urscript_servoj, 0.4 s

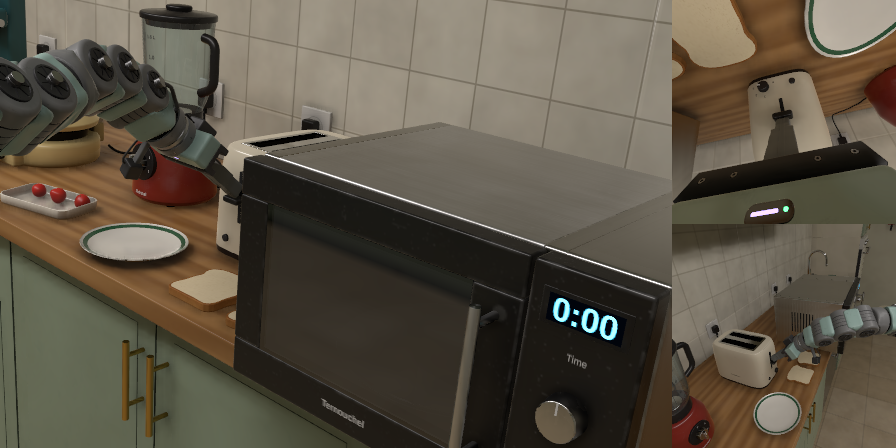R joints -23 7 25 17 14 -19 42, 803 -199 138, 67 -37 -65, 48 88 0, 0. Torso joints 508. Base. Camera -455 -634 543, 93 19 -32, 23 -97 8
servoj([-0.3962, 0.1277, 0.4317, 0.2909, 0.2456, -0.3250, 0.7368])
rq_move(255)
set_torso([0.508])
set_base([0.000, 0.000, 0.0000])

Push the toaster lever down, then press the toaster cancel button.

servoj([-0.4260, 0.1313, 0.4092, 0.2568, 0.1927, -0.2868, 0.7494])
rq_move(254)
set_base([0.000, 0.000, 0.0003])
